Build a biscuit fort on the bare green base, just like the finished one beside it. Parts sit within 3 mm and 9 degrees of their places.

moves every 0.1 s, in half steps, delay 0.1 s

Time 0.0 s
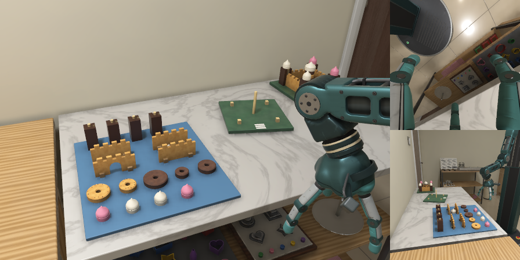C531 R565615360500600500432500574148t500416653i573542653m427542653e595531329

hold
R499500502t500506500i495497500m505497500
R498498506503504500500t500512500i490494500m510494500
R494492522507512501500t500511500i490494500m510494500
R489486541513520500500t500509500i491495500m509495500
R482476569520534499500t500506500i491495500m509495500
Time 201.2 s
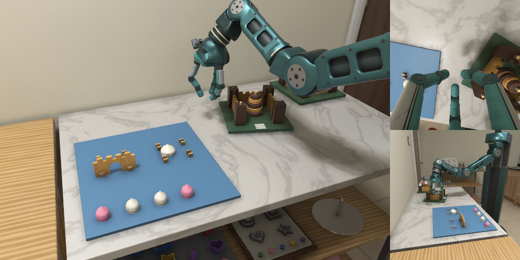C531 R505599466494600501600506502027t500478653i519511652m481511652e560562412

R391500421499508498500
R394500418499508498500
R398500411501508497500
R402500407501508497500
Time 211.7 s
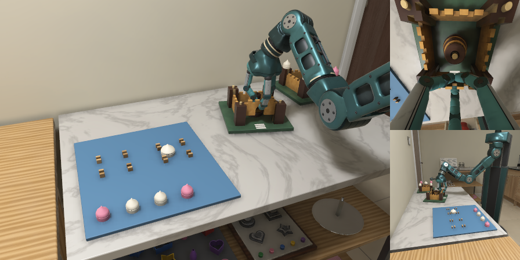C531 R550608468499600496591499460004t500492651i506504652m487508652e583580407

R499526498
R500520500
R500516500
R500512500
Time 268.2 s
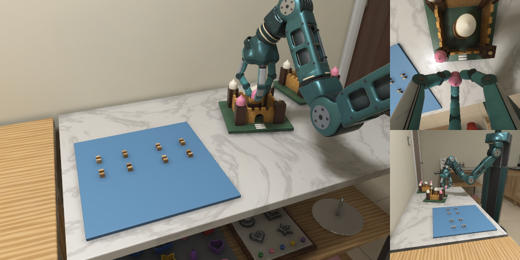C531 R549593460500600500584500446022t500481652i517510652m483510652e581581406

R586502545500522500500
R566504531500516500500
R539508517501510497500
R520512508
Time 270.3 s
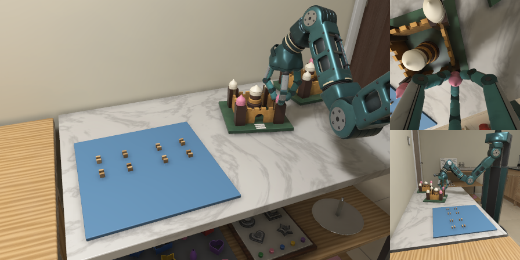C531 R565603468501600500577500436022t500481652i517510652m483510652e589584404

hold
Rt500506498i492495496m507496497
hold
Rt500504498i494496497m505497497
Rt500502499i498499499m502499499
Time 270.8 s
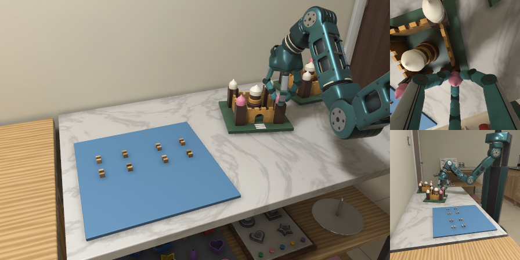C531 R565603468501600501577500436022t500481652i517510652m483510652e589584404

Rt500499500i501500500m499500500
Rt500499500i501501500
Rt500498500i502501500m499501500
Rt500497500i502501500m498501500
Rt500494500i505503500m495503500
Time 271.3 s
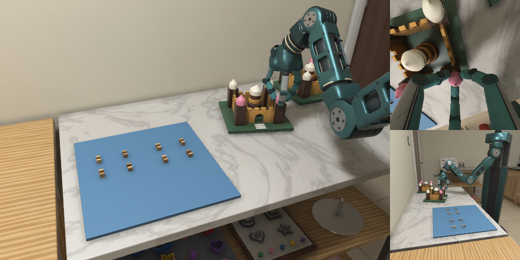C531 R565603468501600501577500436027t500479652i519511652m481511652e589584404

Rt500489500i509505500m490506500
Rt500485500i513508500m486508500
Rt500484500i514508500m486508500
Rt500489500
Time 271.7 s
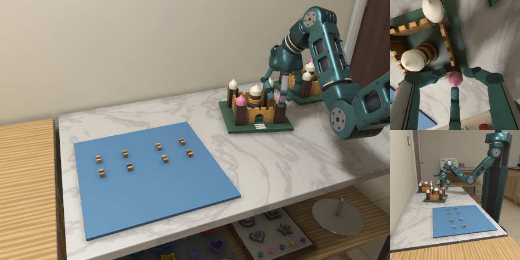C531 R565603468501600501577500436047t500468652i527516652m472516652e589584404

hold
hold
hold
hold
hold
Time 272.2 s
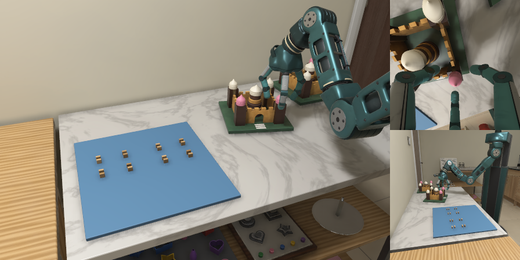C531 R565603468501600501577500436069t500457652i537521652m463521652e589584404

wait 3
R500496500
R500488500
R499470498
R499450498
R492430497500498500500
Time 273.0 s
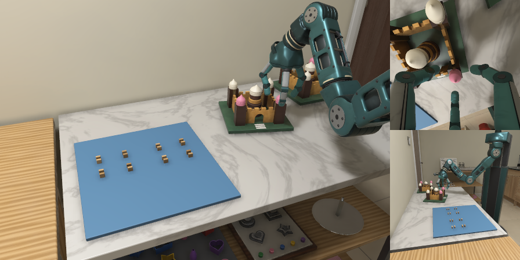C531 R565599468501600501577500436069t500457652i537521652m463521652e589583405

R480420494500496500500
R458424487500490500500
R437434479500484500500
R411456467500478500500
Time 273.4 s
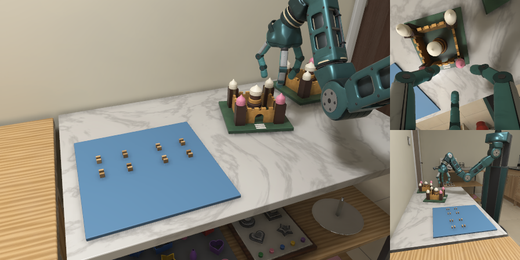C531 R557583466500600501581500441069t500457652i537521652m463521652e583575413

R393476458500474500500
R386492446498470501500
R387496439498470501500
R388500432498470501500
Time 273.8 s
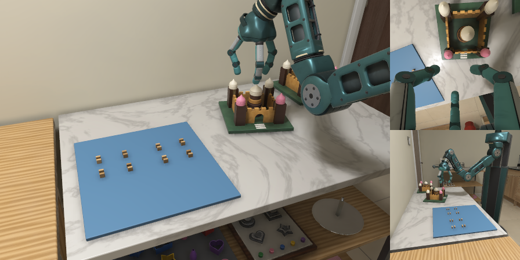C531 R535579455500600501591500458069t500457652i537521652m463521652e570572410

R392500427501470502500
R401500428501472502500
R413500429500474500500
R431500440498478501500
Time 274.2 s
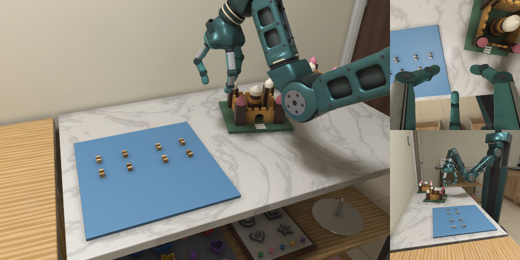C531 R514579441500600501597500477069t500457652i537521652m463521652e558572403

R452500454498484501500
R474500473499490503500
R487500486
R496500495
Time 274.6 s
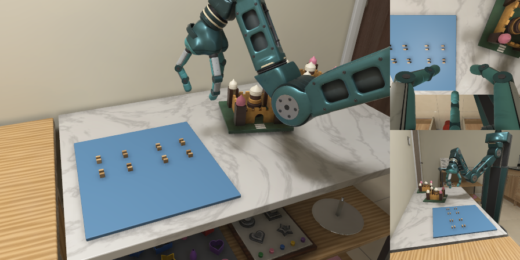C531 R507579434499600500599501485069t500457652i537521652m463521652e554572399

hold
hold
hold
hold
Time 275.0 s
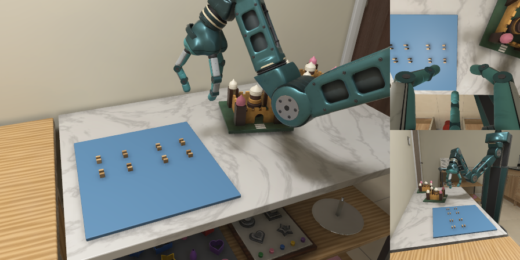C531 R507579434499600500599501485069t500457652i537521652m463521652e554572399

hold
hold
hold
hold
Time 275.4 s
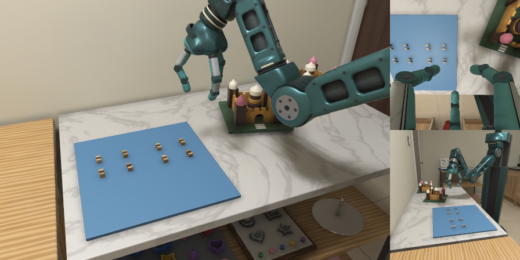C531 R507579434499600500599501485069t500457652i537521652m463521652e554572399

done
